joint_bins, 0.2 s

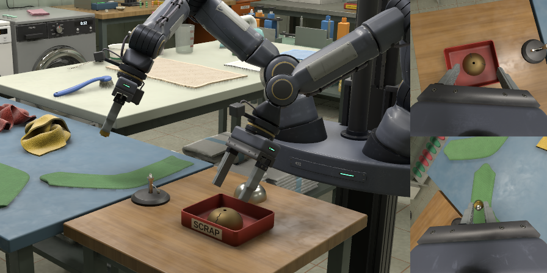R joints 52 34 55 92 -72 52 -103, 568 -397 131, 46 -18 -87, -72 -65 -24, 23. L joints -12 50 17 86 120 -33 39, 607 -24 77, 48 -21 -85, -41 -91 0, 87. Torso joints 449. Camera 1676 624 581, -79 -53 -30, -56 83 2

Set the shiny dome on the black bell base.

128 128 128 128 128 128 128 28 119 113 123 159 118 138 148 231 128
